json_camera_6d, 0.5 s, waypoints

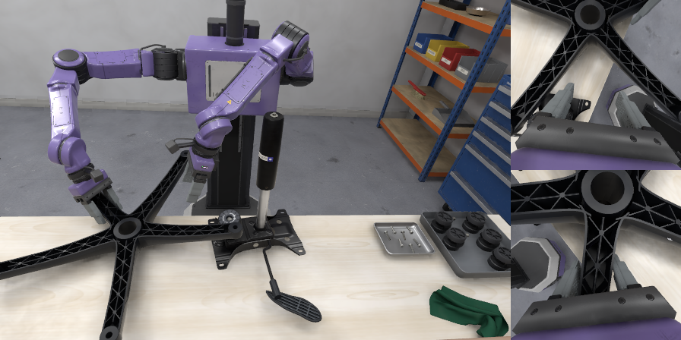R -429 126 921, 34 85 40, -41 52 -75, 55. L -183 50 879, -38 79 48, -29 -59 75, 78. Camera 723, 8 -80 -60
{"right": {"position": [-0.429, 0.126, 0.921], "rotation": [0.844, -0.094, -0.528, -0.411, 0.518, -0.750], "gripper": 0.055}, "left": {"position": [-0.183, 0.050, 0.879], "rotation": [-0.876, -0.147, -0.458, -0.293, -0.593, 0.750], "gripper": 0.078}}

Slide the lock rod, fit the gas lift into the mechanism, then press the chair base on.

{"right": {"position": [-0.442, 0.127, 0.920], "rotation": [0.793, -0.043, -0.607, -0.513, 0.489, -0.705], "gripper": 0.044}, "left": {"position": [-0.192, 0.056, 0.881], "rotation": [-0.822, -0.237, -0.518, -0.302, -0.591, 0.748], "gripper": 0.078}}
